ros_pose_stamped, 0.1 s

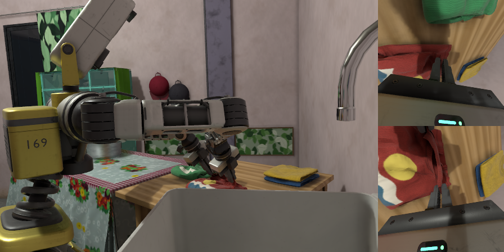R 582 -35 60, 50 21 -84, 86 0 52, 6. L 581 92 60, 51 -17 -84, 85 0 52, 6. Base. Camera -169 -877 400, 56 82 -12, 82 -56 -5
right_pose: {position: {x: 0.5817, y: -0.0345, z: 0.0600}, orientation: {x: 0.656, y: 0.699, z: 0.261, w: 0.116}}
right_gripper: {position: 0.0062}
left_pose: {position: {x: 0.5812, y: 0.0924, z: 0.0605}, orientation: {x: 0.695, y: 0.662, z: 0.132, w: 0.248}}
left_gripper: {position: 0.0063}
base: {forward: 0.0000, left: 0.0000, turn_left: 0.000}

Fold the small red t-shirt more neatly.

right_pose: {position: {x: 0.5876, y: -0.0330, z: 0.0589}, orientation: {x: 0.655, y: 0.697, z: 0.269, w: 0.119}}
right_gripper: {position: 0.0187}
left_pose: {position: {x: 0.5871, y: 0.0939, z: 0.0583}, orientation: {x: 0.693, y: 0.659, z: 0.141, w: 0.257}}
left_gripper: {position: 0.0184}
